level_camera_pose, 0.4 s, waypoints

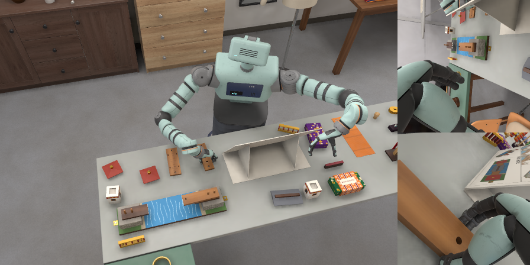R 50 1432 976, 0 100 0, 96 0 29, 44, tips 13 10 105, 19 66 105, 4 66 105. L 513 1111 795, -2 85 -53, 99 -6 -12, 81, tips 12 9 104, 18 -87 104, 4 -88 105. Base. Camera 1445, 0 78 63, 100 0 0
R512858494500600500596500529044t500500500i500500500m500500500 L628778449498585447599494488081t500500500i500500500m500500500 B500500500

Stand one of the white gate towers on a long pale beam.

R512855494500600500596500529030t501514498i499491499m499494499 L629780449499587451600496491081i500499500
